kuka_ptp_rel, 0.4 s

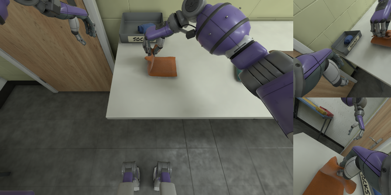R joints 91 25 -56 71 95 -69 -52, 583 -17 891, 1 17 -99, 9 98 17, 3, tips 17 33 125, 21 50 126, 9 52 126, -13 47 122. L joints 123 58 -97 94 83 -51 14, 602 243 953, 0 0 -100, -91 42 0, 42, tips 15 -18 124, 21 -76 125, 4 -76 125, -12 -76 122. Torso joints 391. Base. Head 0 62. Camera 163 0 1251, 47 0 -88, 0 -100 0

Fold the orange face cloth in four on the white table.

R: PTP_REL {A1 -4.44, A2 3.39, A3 3.83, A4 -0.02, A5 4.21, A6 0.45, A7 -6.90}
R: GRIP(0.1)
L: GRIP(42.5)
